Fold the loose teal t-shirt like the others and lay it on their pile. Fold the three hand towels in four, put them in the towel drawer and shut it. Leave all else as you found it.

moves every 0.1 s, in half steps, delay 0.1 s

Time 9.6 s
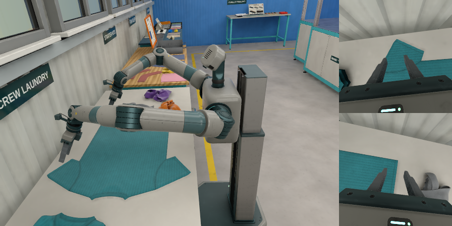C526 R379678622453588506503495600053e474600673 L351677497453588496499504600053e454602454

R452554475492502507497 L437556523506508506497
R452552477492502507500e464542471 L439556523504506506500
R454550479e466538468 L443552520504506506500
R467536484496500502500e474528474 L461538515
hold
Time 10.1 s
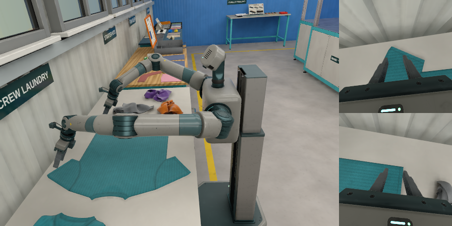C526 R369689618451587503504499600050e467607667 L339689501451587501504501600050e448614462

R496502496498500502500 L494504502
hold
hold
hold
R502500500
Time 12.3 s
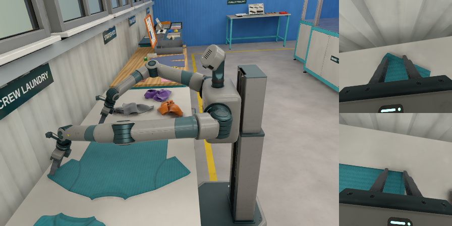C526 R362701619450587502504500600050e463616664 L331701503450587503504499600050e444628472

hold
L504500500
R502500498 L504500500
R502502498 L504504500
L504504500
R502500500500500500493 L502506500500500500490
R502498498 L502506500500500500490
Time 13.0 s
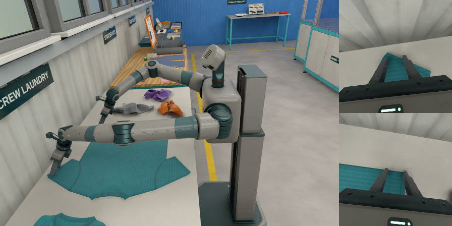C526 R362702619450587502504500600050e463617664 L331702504450587503504499600050e444628472

R502500496500500500490 L504506500500500500490
R501502492500500500490
R501502492500500500490 L504506500500500500494
R501500492500500500494
R502500494500500500490 L504506500500500500492
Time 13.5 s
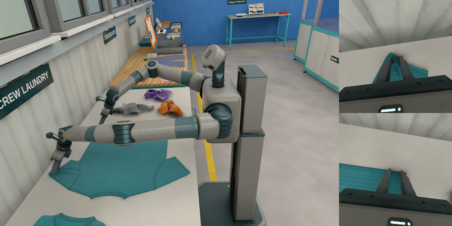C526 R362702618450587502504500600027e462617663 L331702504450586502504499600028e444628472

R502502494
R502504494500500500492 L504506498500500498492
R501504492
R501504492500500500496 L504506498498500498495
R501504492
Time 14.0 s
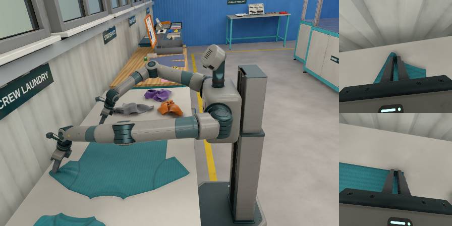C526 R362702616450587502504500600007e462617662 L331702504450586503504499600006e444629472

R501504492500500500495
R501504492 L504506500500500500500
hold
hold
L504508500
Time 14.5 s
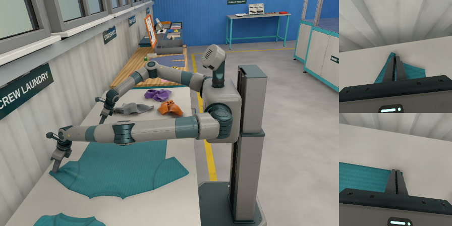C526 R362702615450586502504500600004e461617662 L331702504450586502504500600006e444628472

hold
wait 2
R506494498 L510486499
R508486497500500500500 L516466499
R512476497500500502500 L524446498500500500495
R514468499 L530434498
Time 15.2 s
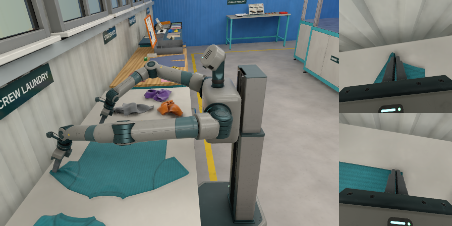C526 R362701615450586502504500600004e462616662 L332699503450586502504500600006e444625470

R518464501502500504500 L534432497
R518468501 L534436497
R518470499 L536440499e512454479
R518470499500500502500 L540442499
R522470498500500504500 L544440499
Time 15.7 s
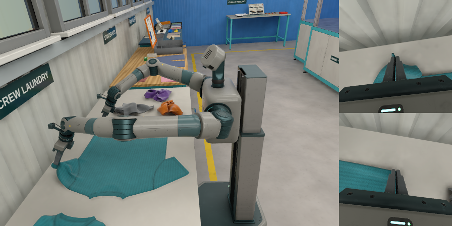C526 R365695615448585502504499600004e464612665 L338686503449586502504500600004e448614462

R524470498500500506500 L550440498500500500500
R526470500500500506500 L556440498
R528472500500500506500e513482513 L560442498
R530474498498500506500e515482515 L566444497500500502500
R532474498500500506500 L570448497
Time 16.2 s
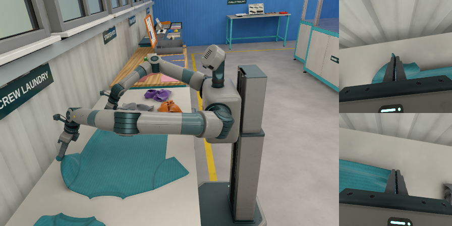C526 R370689615444583503504499600004e468608669 L349675503449586502504500600004e454604453

R536476499500500506500 L574454497
R536478499500500506500 L578460496500500500500e535460459
R538480499501500508500 L582464498e537460461
R540482499501500508500 L584468498500502502500
R542484499501500508500 L590472497
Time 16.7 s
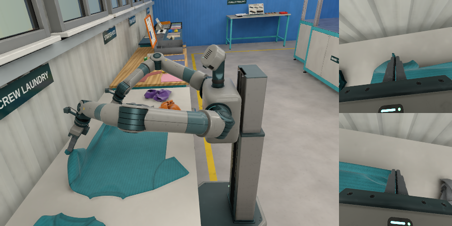C526 R377685614440580503504499600004e472605673 L364667502447585502504500600004e462595444

R542486497501500508500 L592476497500500502500
R542488497499500508500 L594482495e539476459
R544492499499500508500 L592488495500500502500e537478463
R544496499501500508500 L594496497
R544500499501500510500 L594504497500500502500
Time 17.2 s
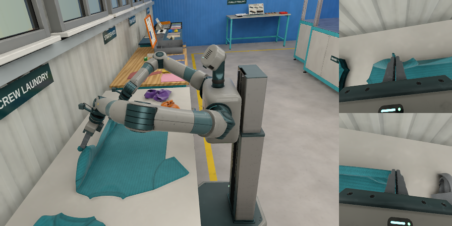C526 R386683614436577502504500600004e476605678 L383663501445584502504500600004e471590434

R544504497501500510500e511506515 L594510497
R544506499501500510500 L592516495
R542506499501500508500 L588518498500500502500e526500470
R540508499501500508500 L586522498e522500474
R538510499500500506500 L582528498
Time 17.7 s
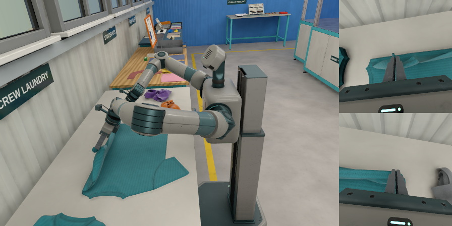C526 R394685614431572503504499600004e479607682 L401667501444583502504500600004e478589427

R536512499500500506500 L578534496
R534514499500500506500 L574540497500500500500
R534518499501500508500 L572544497500500502500
R532520500501500508500 L566548497
R530522500 L562550499e495522490
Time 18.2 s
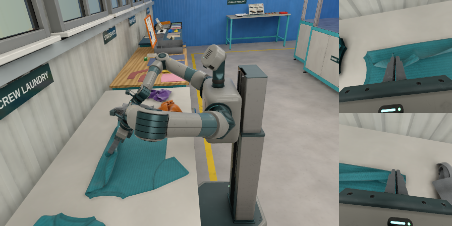C526 R401688613428569503503499600004e480611685 L415675500443582502504500600004e480593422

R526522500500502506500 L554552498e492522495
R524522498 L550552498
R522522498500500504500 L544552499
R518522499500500504500 L542554499e481550493
R518524501498500504500 L538556499500500502500e479564490
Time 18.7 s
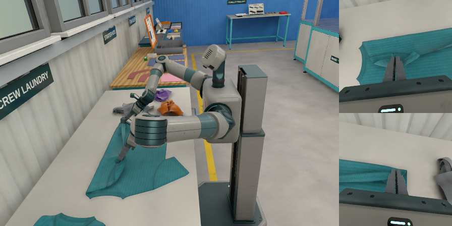C526 R405693613425567503504499600004e479615686 L425686500443582502504500600004e478598421

R516526501498500504500 L536558499e479566490
R516524499500500504500 L530560498
R514524499 L528558498
R510516499500500502500 L520542499
Re496506496
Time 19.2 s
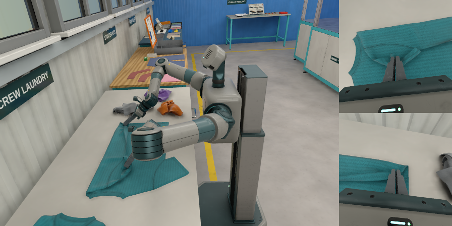C526 R408698613424565503504499600004e479620686 L430697499442581502504500600004e474610420

hold
R502500500
hold
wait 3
R496496504 L494490502
R492490507 L488482503500500502500
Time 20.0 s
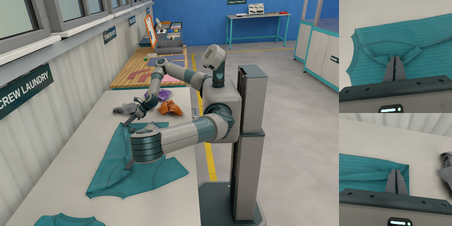C526 R408698613424565503504500600004e478620686 L431698499442582502504500600004e474611420

R487486509 L484474503
R486480507 L484470501
R486476507500500502500 L484466501
R488470505500500502540 L484464501498500502540
R490464503500500498540e506472498 L488460501500500500540e510470503
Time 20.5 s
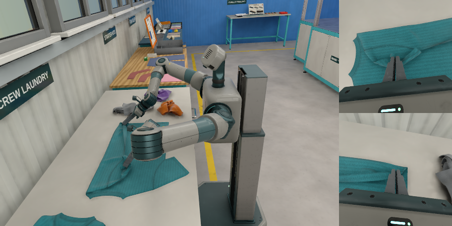C526 R405696615424565503504500600004e480618687 L428693500442581502504500600004e475607420

R492458501500500494540e506462494 L492458503500500498540
R496454500499500486511e507448489 L496454500499500492514
R500450500501500480500 L500452500499500490500
R504446500500500476500 L500448500499500488500
R508446499498500474500 L502448502499500486500
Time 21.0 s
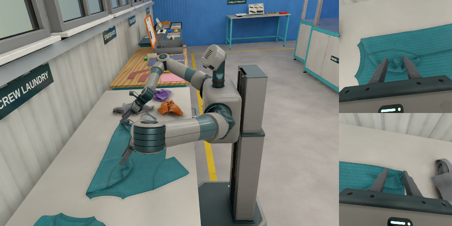C526 R404687615429570503504500600050e482608686 L426685500444583502504501600051e478599420

R512444499498500474500 L502448502499500486500
R516446499498500474500 L502448502499502486500
R518446499500500474500e513446487 L500450500501500486500
R522448498500500474500e511450483 L502452500501500486500
R524448498500500476500e511456485 L500454500501500488500
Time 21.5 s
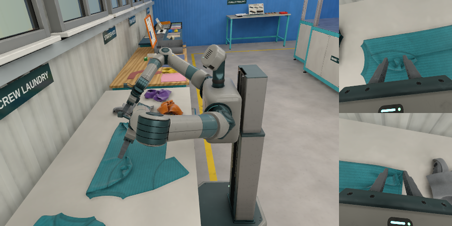C526 R406677615443582502504500600050e485597684 L426675500453588502504500600051e482593420

R528452498498500476500e509464487 L502458500499500488500
R528454498498500478500 L502460500499500490500
R530458498499500480500 L502462500499500490500
R530462498499500482500 L502466500499500490500e503478512
R530464498501500482500 L502468500499500490500
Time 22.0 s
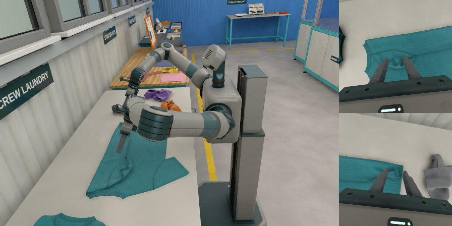C526 R411668615456590502504500600050e488591683 L426667500460592502504500600051e483589421

R532466500501500484500 L502470502499500492500
R530470500501500486500 L502474502499500492500
R524480500499500490500
L502490500
hold
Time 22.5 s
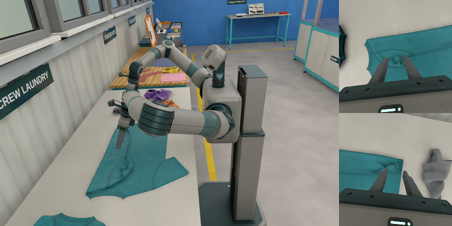C526 R416662614465594501503500600050e489588682 L426662500465594501504500600051e484586423

L502496500
hold
hold
R480510501500500496496 L482510499500500496495
R460522505499502492491 L462522499499500492491
R444534506499502488500 L446534500499500488500
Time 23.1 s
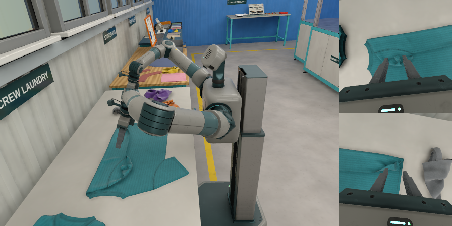C526 R415663614466594501503500600041e487589681 L425662500466594501504500600042e482587424

R440540506499500486496e453524465 L444538500499500488496
R444540506501500488500 L450538500499500488500
R450538506501500488496 L456536499499500488495
R456536505501500488500 L462536499499500488500e462520529
R458538507499500488495 L464538501501500488496e464520529
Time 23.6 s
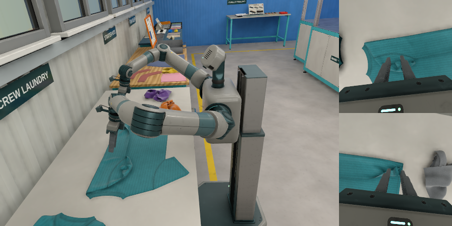C526 R404671616476597501504500600033e478594674 L414670500475597500504501600033e474592429

R460540505499500488500 L468540500501500488500
R464540505499500488495 L472538500501500488495
R470540504499500486500 L476540500499500486500
R474538504499500486496 L480540499499500486495
R478540504499500486500 L484542501499500486500
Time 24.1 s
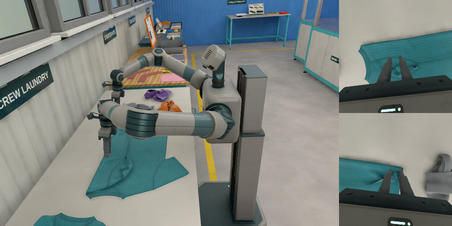C526 R396679617485599501504500600019e471600669 L407678500485599501504500600019e468596434

R480540503499500488495 L488542501499498486495
R484540503501500486500 L492542499499498486500
R490540501501500486496 L494544500499500486497
R494542500499500486500e469530466 L498544500499500486500
R498544500499502488500e476530474 L502546500501500488500
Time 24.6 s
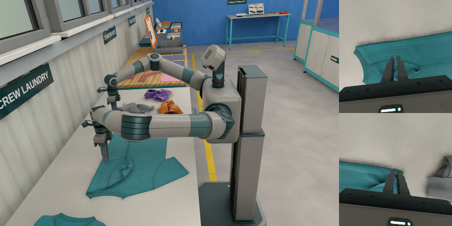C526 R392688617496600500504500600010e465607663 L405687500495600500504500600011e463602438

R506546502 L512550499
R514546501 L522554498500500496500e490526501
R524544500 L534554499e498518494
R532542500 L544548499
R534532499 L552534498
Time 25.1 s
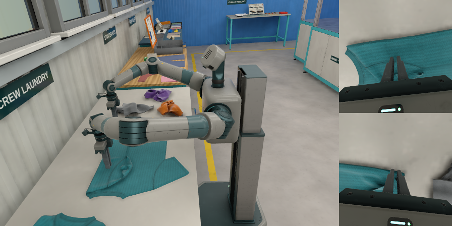C526 R394697617500600500505500600010e464611664 L408698500500600500504500600011e461606437

R534522499 L554520498
R536512499 L560508498
R538506501 L564504497
R540504503 L570500499e518494477
R542502505 L572500499500500500497e518492479
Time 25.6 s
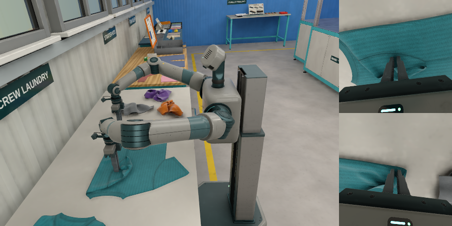C526 R401701617500600500505500600010e467611668 L419702499500600500504500600011e465607432

R546502505 L570498499e518490479
R549502506 L570498497e518494479
R551500506 L568500499500500498505e517494481
R553500506 L568500499
R555500506e520490523 L566500499
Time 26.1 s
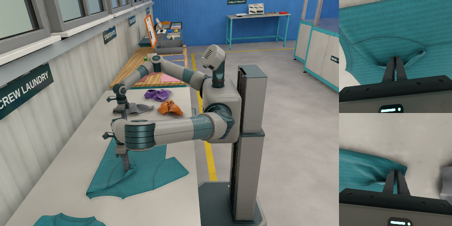C526 R410702618500600500505500600010e471610674 L433702499499600500504500600010e469604428

R557500508 L566498501
R557498506 L566498501
R557498506 L566498501
R557494506 L566494499
R556490504 L566490501
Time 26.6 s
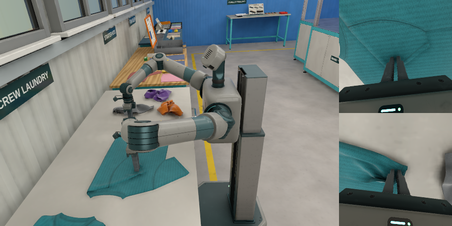C526 R421702619499600500505500600010e476608680 L446702499500600499504501600010e472604424

R554484504 L562482501
R550478502500500498503 L556478502500500500503
R546474501e521482512 L546474501e514484493
R544472499500500498504 L536474499500500500503e515482491
R542470499 L528470498e516480495
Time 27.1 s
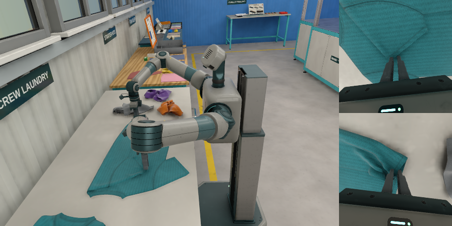C526 R431699620500600500505500600016e481605684 L457699499499600500504500600016e476601422

R540466499 L524468498500500498503e514482495
R536462499 L522464498e514480497
R536460497500500500505 L520460501500500500503
R534458497 L520458501
R532456498500498500503 L518456501
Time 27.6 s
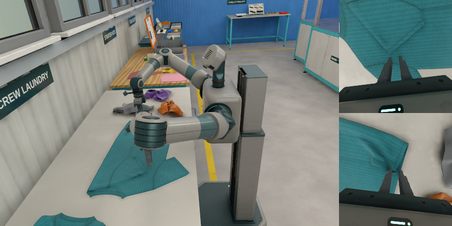C526 R438692620500600500505500600021e486601687 L461692499500600500504500600022e479597420

R530452498 L516452499
R530450498500500500503 L512450499500500498505
R528448496 L510448499
R526446496500500500503 L508446499500500500503
R524444496 L508444499500500500500
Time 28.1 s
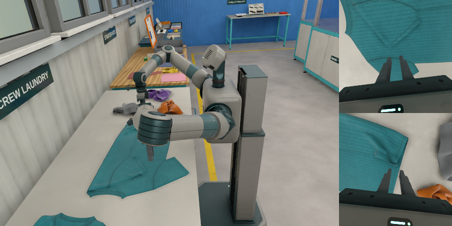C526 R444682619500600500504500600030e491596688 L464682499500600500504500600030e483592419

R520444497e516472497 L506444500
R516458497 L504458500
L504476500
hold
hold
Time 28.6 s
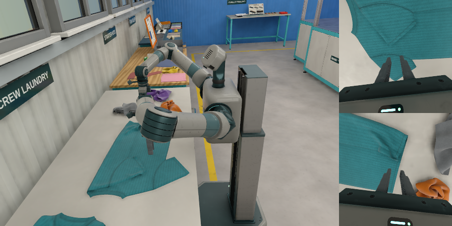C526 R447674618500600500504500600030e493593688 L465674499500600500504500600030e486590418

hold
B496499500
R502496500 B485497500
B470495500
B456493500
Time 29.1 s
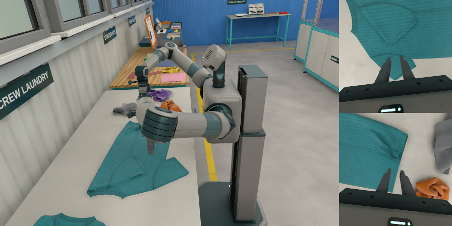C526 R450675619501600500504500600030e499592689 L468675499501600500504500600030e492589419

B447491500
R506498502500500500500 B445491501
B450492501
B460493500
R494502498 B473495500
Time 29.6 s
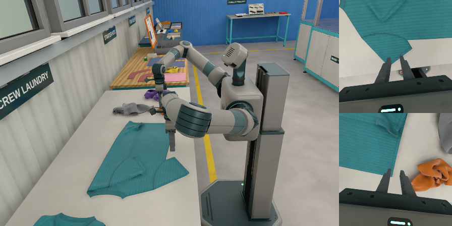C526 R478673622500600500504500600030e525593692 L496674502500600500504500600030e519590422

hold
hold
hold
hold
hold
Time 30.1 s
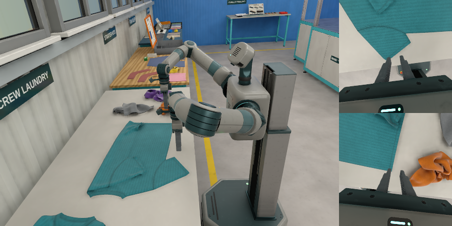C526 R481674623501600500504500600030e528593692 L499675503500600500504500600030e521590423

hold
hold
hold
hold
hold
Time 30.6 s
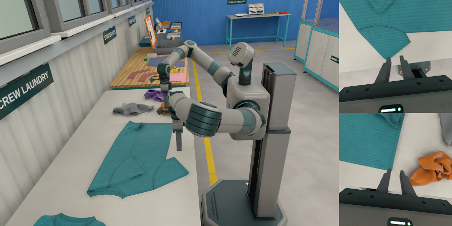C526 R482674623500600500504500600030e528593693 L500674503500600500504500600030e522590423

hold
R504498498500492500500 L504498494500510500500
R506498494500482500500 L503500490500520500500
R507500489500474500500 L505500484500528500500
R507500489500470500500 L505500484500530500500
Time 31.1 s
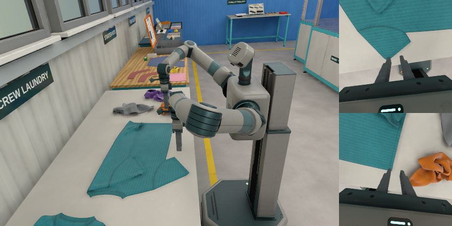C526 R482674622500600500498500600030e528593692 L500674502500600500510500600030e522591421

R507502489500468500500 L507502481500532500500
R507502489500468500500 L507502481500534500500
R509504487500466500500 L507504481500538500500
R509504487500464500500 L507504481500540500500
R509506487500460500500 L505506482500542500500
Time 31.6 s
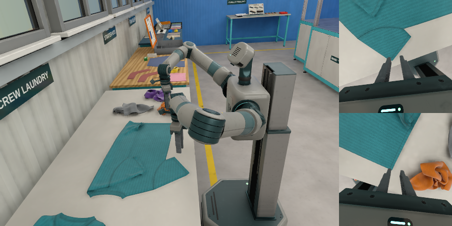C526 R483675620501600500476500597030e526594692 L501675498500600500533500594030e524595417

R507508489500458500500e490506495 L505508482500544500500e509516485
R507510489500458502500e490506495 L505510482500546500500
R507512489500456502500e490508495 L507512481500546500500
R509514489500454500500e488512497 L507514483500548502500
R507518489500454500500e488516499 L507518483500550502500
